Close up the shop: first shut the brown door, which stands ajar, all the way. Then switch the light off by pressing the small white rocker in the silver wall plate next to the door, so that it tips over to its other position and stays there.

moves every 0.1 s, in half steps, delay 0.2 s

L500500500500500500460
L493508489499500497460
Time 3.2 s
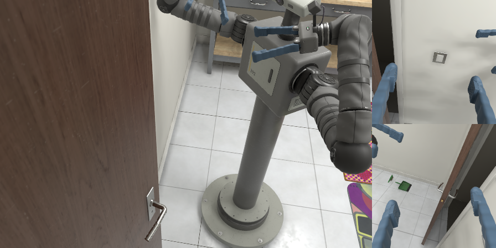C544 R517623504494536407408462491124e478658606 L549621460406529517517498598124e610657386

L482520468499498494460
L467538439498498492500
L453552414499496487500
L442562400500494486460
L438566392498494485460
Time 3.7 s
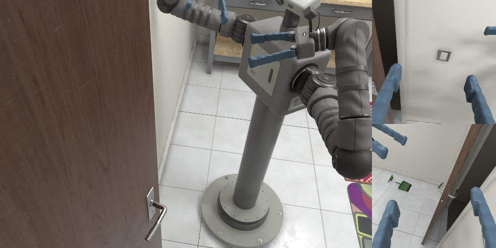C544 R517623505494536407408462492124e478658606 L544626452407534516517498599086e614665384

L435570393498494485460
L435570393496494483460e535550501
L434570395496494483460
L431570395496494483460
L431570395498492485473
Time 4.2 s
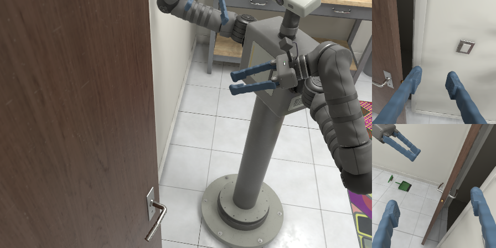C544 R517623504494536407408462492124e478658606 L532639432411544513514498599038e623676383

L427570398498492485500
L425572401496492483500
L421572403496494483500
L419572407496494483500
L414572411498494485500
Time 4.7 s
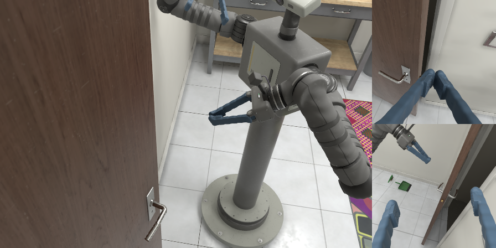C544 R517623504493536407408462492124e478658606 L517655410416554509509498600000e623681383

L408572421498492485500
L401572428496492483500
L401566447495494485500
L405558467496494488500
L419544487496496491500
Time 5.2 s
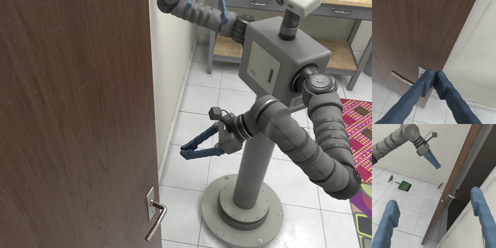C544 R517623504493537407408462492124e478658606 L496672391424565505505499600000e608684384

L434530499497496493500
L456516506
L477508507499498497500
hold
hold
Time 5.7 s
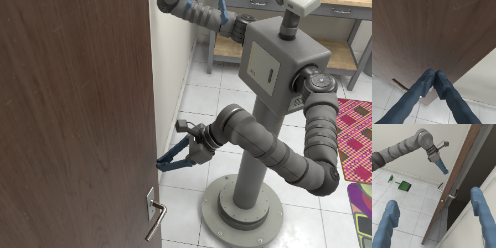C544 R517623504493537407408462492124e478658606 L483679390428569502503500600000e597683386

hold
L497500501
L491500504
L480500509499498502500e480506506
L470498514e470506510
L463500517501498503500
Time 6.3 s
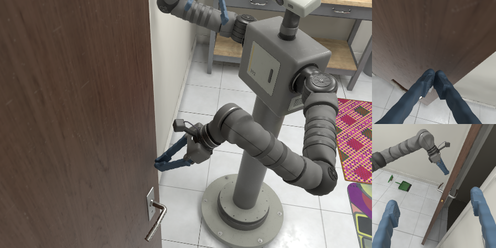C544 R517623504494537407408462491124e478658606 L482679390428570502503500600000e596683386

L455500519
L448500522501498503500
L440500524
L440500524498498503500
L441500522500498504500
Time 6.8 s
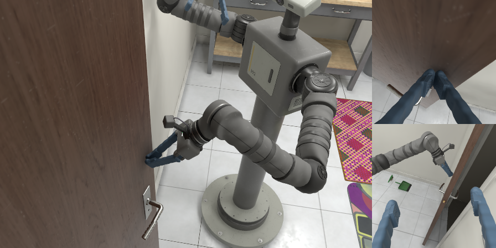C544 R517623504493537407408462492124e478658606 L473679394427568501501500600000e586684390

L441500522500498504500
L440500521
L438500520501498503500
L438500520501496503500
L439500518500496504500
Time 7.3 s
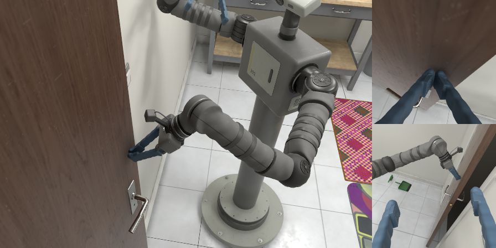C544 R517623504493537407408462492124e478658606 L460679399426567500500500600000e576683394

L439498518
L440500517498498503500
L441500515
L445500513500498504500
L451498510
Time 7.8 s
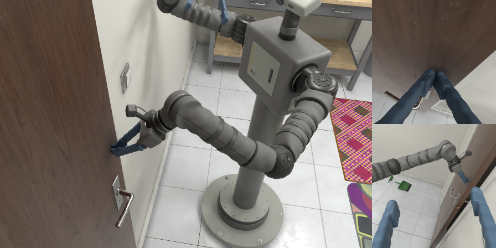C544 R517623504493537407408462492124e478658606 L447679403425566499499500600000e566681401

L457500508501498503500
L462500507
L468500506
L473498505
L476498504
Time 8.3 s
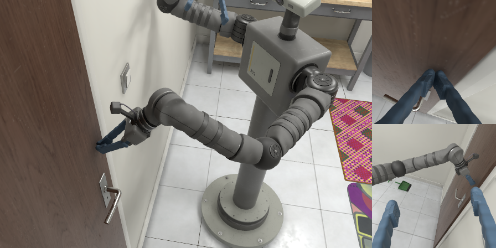C544 R517623504493537407408462492124e478658606 L437679405424565498498500600000e559679406

L473498505
L476498504e488486511
L479498503e490486508
L486500503
L492500502
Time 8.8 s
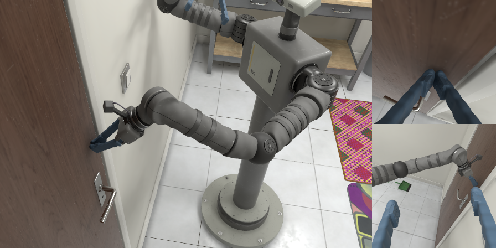C544 R517623504493537407408462492124e478658606 L433679405424564498498500600000e556678408

L490500501
L490500501
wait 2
L514500509500502500500
L538500522498506499500
L565502550499510497500
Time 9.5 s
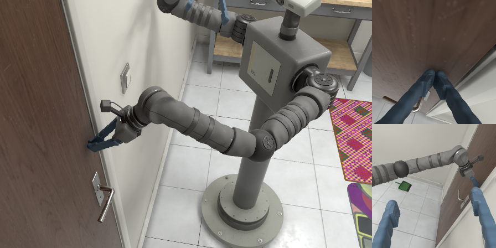C544 R517623504494537407408462491124e478658606 L432679406424565498498500600000e556676409

L579502573499512497500
L573504598500514496500
L565504611500516496500
L554502621500516496500
L547504624500516496500
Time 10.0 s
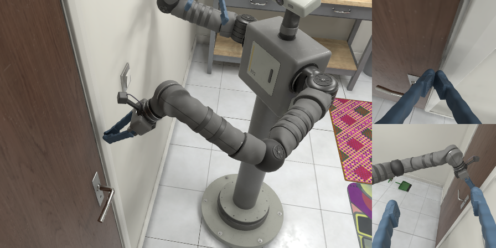C544 R517623504494536407408462491124e478658606 L445679419424565503505501600000e564680402

L538504628500516496500e485506512
L532504629500516496500
L528502629500516496500
L524502628500516496500
L518502629500516496500
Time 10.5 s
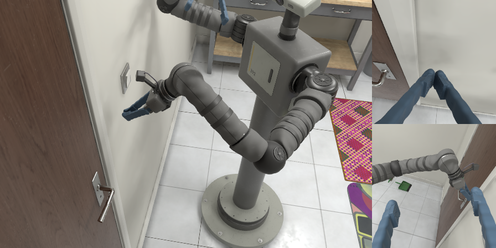C544 R517623504494537407408462491124e478658606 L454679446427567511516501599000e562681404

L514504629500516496500
L508502630500516496500
L504500630500514496500e446490556
L496502620500514496500
L490502607499512497500
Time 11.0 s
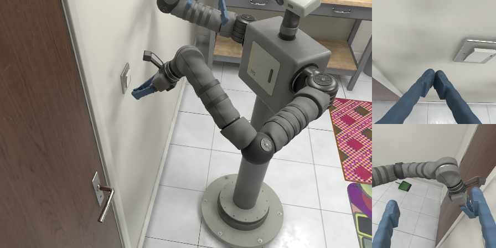C544 R517623504494537407408462491124e478658606 L457680471430569518526500597000e555679410

L484500582499510497500
L482500562500508500500
L487500536
hold
hold
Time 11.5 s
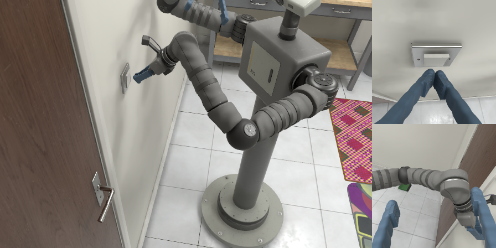C544 R517623505493537407408462492124e478658606 L454680493434571524534500594000e544676422

hold
L493500500
L486500500
L480500502
L479500503
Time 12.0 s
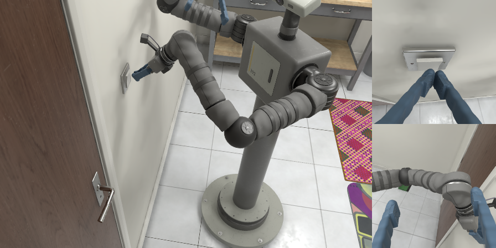C544 R517623504494537407408462491124e478658606 L453680494433570525535500594000e544677423

L482500503
L483500504
hold
L492502502
hold
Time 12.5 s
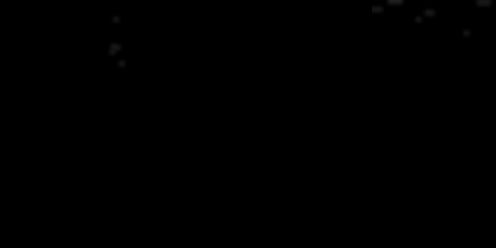C544 R517623504494537407408462491124e478658606 L450680495434571525535500594000e542676425

hold
L515502498
L539502494500500500540
L573502489500500500540
L596498487500500500540e535510451
L607500484499502497540
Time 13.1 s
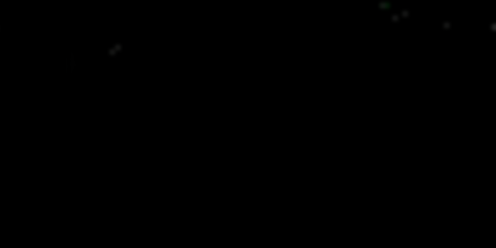C544 R516623505494536407408462492124e478658606 L453680494433570525535500594001e543676424

L607500484499502497540
L595502484499500497540
L576502488501500498540
L546502494501500498537
L523500498
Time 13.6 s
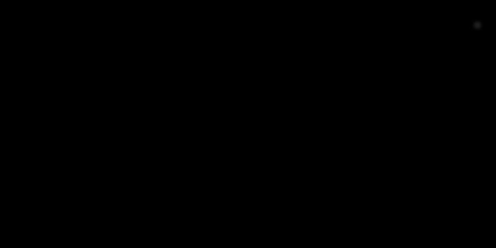C544 R517623504494536407408462491124e478658606 L476680491433570525535500594103e553678412

hold
hold
hold
hold
hold
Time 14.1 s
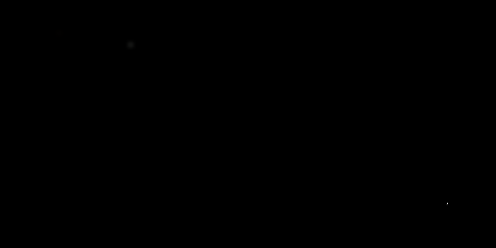C544 R517623504494537407408462491124e478658606 L479680490434570525535500594124e554678410

hold
hold
hold
hold
hold
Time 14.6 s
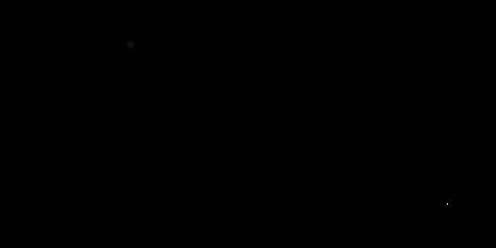C544 R517623504494537407408462491124e478658606 L479680490434571525535500594124e554678410

done
